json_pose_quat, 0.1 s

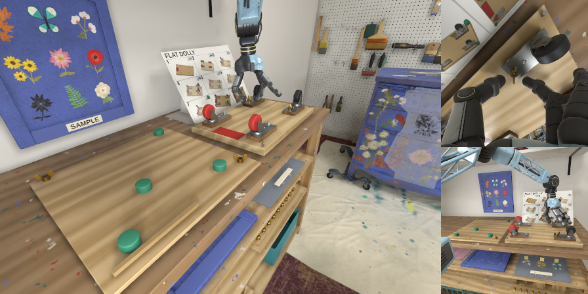R 663 -543 70, -5 -8 -100, -83 -56 8, 34, tips 0 -31 176, 30 117 163, 0 27 178, -30 117 164. Base. Camera 357 304 321, 42 -77 -48, -89 -46 -4
{"arm": {"position": [0.663, -0.543, 0.070], "rotation": [0.047, 0.882, -0.469, -0.001], "gripper": 0.034, "thumb": [0.000, -0.031, 0.176], "index": [0.030, 0.117, 0.163], "middle": [0.000, 0.027, 0.178], "ring": [-0.030, 0.117, 0.164]}, "base": [0.000, 0.000, 0.000]}

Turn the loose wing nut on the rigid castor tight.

{"arm": {"gripper": 0.041, "thumb": [0.000, -0.033, 0.176], "index": [0.030, 0.124, 0.158], "middle": [0.000, 0.030, 0.178], "ring": [-0.030, 0.125, 0.156]}}
